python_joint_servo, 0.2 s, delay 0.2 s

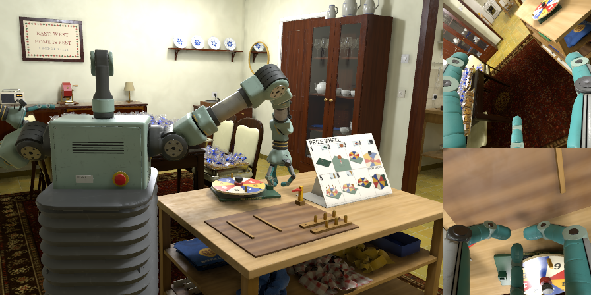R joints 8 127 -51 106 -69 56 80, 225 -623 115, 1 1 -100, 40 92 1, 21, tips 0 -19 132, 16 9 132, -16 9 132. L joints 32 59 11 106 -93 102 -166, 436 310 317, 39 -85 -35, -92 -33 -21, 142, tips 0 82 147, 71 -41 147, -71 -41 147. Torso joints 318. Base. Camera -1226 -270 572, 97 -9 -20, -8 -100 2
right.servo_j([0.139, 2.218, -0.890, 1.844, -1.211, 0.979, 1.401])
right.gripper.move(0.021)
right.move_thumb(0.000, -0.019, 0.132)
right.move_index(0.016, 0.009, 0.132)
right.move_middle(-0.016, 0.009, 0.132)
left.servo_j([0.567, 1.038, 0.197, 1.845, -1.624, 1.772, -2.892])
left.gripper.move(0.142)
left.move_thumb(0.000, 0.082, 0.147)
left.move_index(0.071, -0.041, 0.147)
left.move_middle(-0.071, -0.041, 0.147)
torso.move(0.318)
base.move(0.000, 0.000, 0.000)

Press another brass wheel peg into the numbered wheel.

right.servo_j([0.344, 2.214, -1.215, 1.658, -1.135, 1.031, 1.025])
right.gripper.move(0.022)
right.move_middle(-0.017, 0.010, 0.133)
left.servo_j([0.568, 1.038, 0.195, 1.844, -1.625, 1.772, -2.891])
